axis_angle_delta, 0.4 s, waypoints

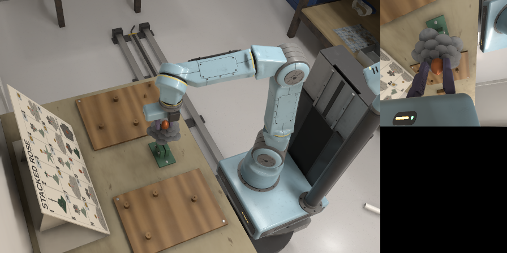R 426 -101 155, -1 1 -100, -100 9 1, 29. Camera 799 595 1166, -34 -52 -79, -90 41 11

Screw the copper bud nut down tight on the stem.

position: -0.1 0.0 0.0; rotation: -0.07 -0.07 -0.99 0.1; gripper: 1.2
